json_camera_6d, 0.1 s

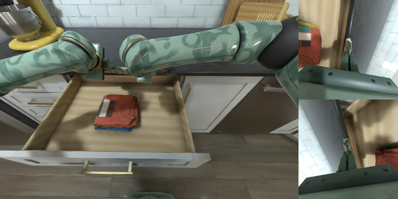R -3 -123 466, 9 -12 99, -6 99 13, 3. L -187 -135 475, -6 -13 99, 6 -99 -12, 3. Base. Head 0 50. Camera 506, 0 -64 -77
{"right": {"position": [-0.003, -0.123, 0.466], "rotation": [0.994, 0.073, -0.083, -0.062, 0.990, 0.126], "gripper": 0.003}, "left": {"position": [-0.187, -0.135, 0.475], "rotation": [-0.997, -0.051, -0.064, 0.059, -0.991, -0.122], "gripper": 0.003}, "base": [0.000, 0.000, 0.000], "head": [0.000, 0.873]}

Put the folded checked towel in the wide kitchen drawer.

{"right": {"position": [0.002, -0.113, 0.450], "rotation": [0.988, 0.100, -0.114, -0.099, 0.995, 0.015], "gripper": 0.000}, "left": {"position": [-0.182, -0.131, 0.463], "rotation": [-0.995, -0.089, -0.040, 0.090, -0.996, -0.010], "gripper": 0.000}, "base": [0.000, 0.000, 0.000], "head": [0.000, 0.873]}
